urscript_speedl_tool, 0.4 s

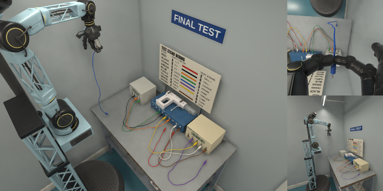R -341 676 1144, 0 100 0, -65 0 76, 0, tips 0 -13 158, 30 94 176, 0 7 160, -30 95 177. Camera 1326, -3 69 72, 100 4 0

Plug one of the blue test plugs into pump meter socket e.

speedl(in_tool([0.000, 0.000, 0.000, 0.00, 0.00, 0.00]), a=5)
rq_move(255)
set_thumb([0.000, 0.000, 0.000])
set_index([0.000, -0.005, 0.000])
set_middle([0.000, 0.000, 0.000])
set_ring([0.000, 0.003, -0.003])
